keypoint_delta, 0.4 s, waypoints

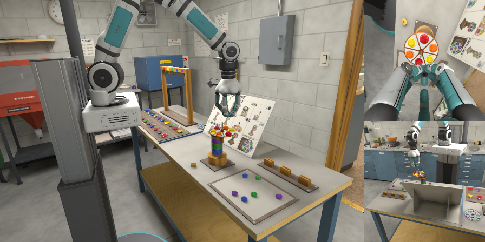R 181 276 887, 0 100 0, 98 0 -19, 10, tips 0 -13 146, 12 -4 147, 8 10 147, -8 11 146, -13 -5 146. Base. Camera 535, -2 32 95, 100 6 0

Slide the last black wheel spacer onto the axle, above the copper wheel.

R486496499511500500491500503t500509495i488503494m492490492r508490493l511503494 B500499500
